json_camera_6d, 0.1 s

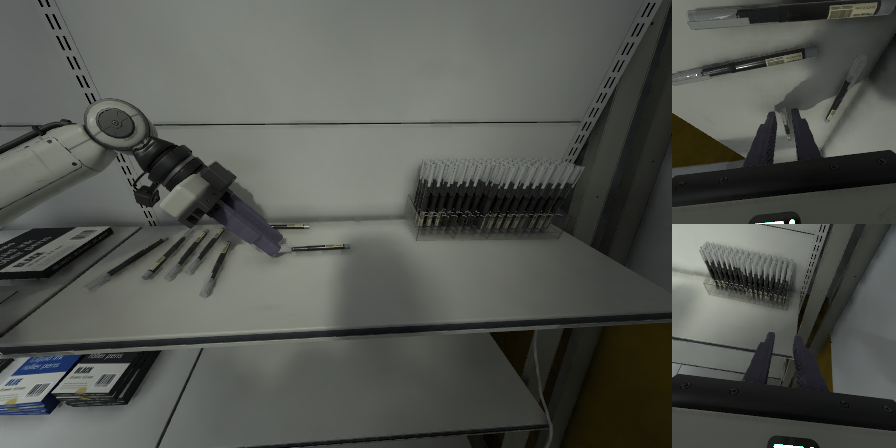R 470 -27 151, -6 20 98, 100 -4 7, 30. L -117 34 416, 64 62 45, -9 -52 85, 24. Base. Head 13 31. Camera 1367, 0 -86 -51
{"right": {"position": [0.470, -0.027, 0.151], "rotation": [-0.058, -0.980, 0.193, 0.996, -0.044, 0.072], "gripper": 0.030}, "left": {"position": [-0.117, 0.034, 0.416], "rotation": [-0.763, 0.586, 0.274, -0.092, -0.518, 0.850], "gripper": 0.024}, "base": [0.000, 0.000, 0.000], "head": [0.230, 0.540]}

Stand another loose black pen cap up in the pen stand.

{"right": {"position": [0.471, -0.027, 0.151], "rotation": [-0.058, -0.980, 0.193, 0.996, -0.045, 0.072], "gripper": 0.030}, "left": {"position": [-0.117, 0.040, 0.419], "rotation": [-0.763, 0.585, 0.274, -0.092, -0.518, 0.850], "gripper": 0.024}, "base": [0.000, 0.000, 0.000], "head": [0.229, 0.540]}
